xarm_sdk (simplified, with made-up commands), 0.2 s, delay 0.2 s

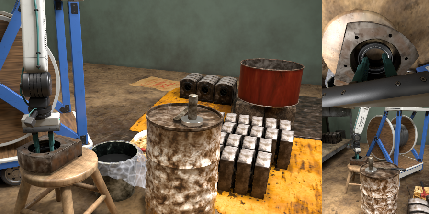R 112 -627 331, 0 0 -100, -98 20 0, 33. Camera 68 -1653 807, 39 86 -32, 91 -41 2
arm.set_servo_cartesian([112.3, -626.8, 330.6, -179.8, 0.3, -101.6])
arm.set_gripper_position(253)

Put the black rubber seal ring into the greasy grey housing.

arm.set_servo_cartesian([112.3, -627.0, 320.1, -179.8, 0.2, -101.6])
arm.set_gripper_position(388)
